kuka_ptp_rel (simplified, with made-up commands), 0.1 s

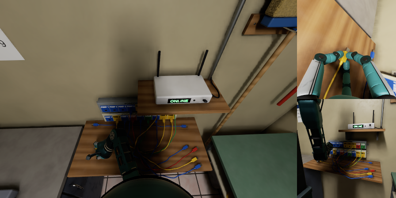R joints -23 11 88 41 -101 15, 433 297 910, 36 63 -68, 92 -13 37, 14, tips 0 -17 152, 7 4 153, -18 10 152. Torso joints 779. Base. Camera 109 -2 1678, 68 -2 -73, -3 -100 0

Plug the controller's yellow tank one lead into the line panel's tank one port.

PTP_REL {A1 0.01, A2 0.00, A3 0.20, A4 0.03, A5 -0.15, A6 0.12}
GRIP(0.0)
SET_thumb({thumb_x 0.0, thumb_y 1.2, thumb_z -0.3})
SET_index({index_x -0.9, index_y -0.2, index_z -0.5})
